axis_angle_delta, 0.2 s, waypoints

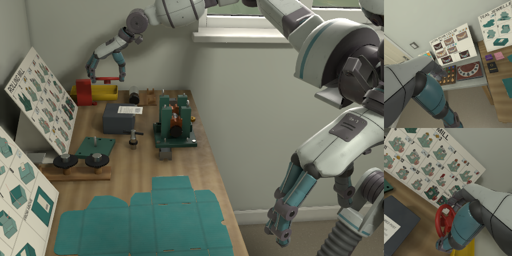R 443 -943 159, -2 -9 -100, 93 -37 1, 86, tips 22 6 154, 34 111 155, 9 112 154. L 564 209 372, 0 0 -100, -100 0 0, 119, tips 21 14 152, 30 -130 154, 6 -130 154. Base. Camera 986 518 758, -48 -74 -47, -85 52 5

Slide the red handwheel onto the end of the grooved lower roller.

right position: -3.0 1.5 0.9; rotation: 0.95 -0.31 -0.04 10.8; gripper: 7.1; thumb: 0.1 3.4 -0.3; index: -0.2 -1.7 0.0; middle: 0.0 -1.8 -0.2
left position: 0.0 0.0 0.0; rotation: 0.94 -0.16 0.31 0.1
base: 0.0 0.0 0.0
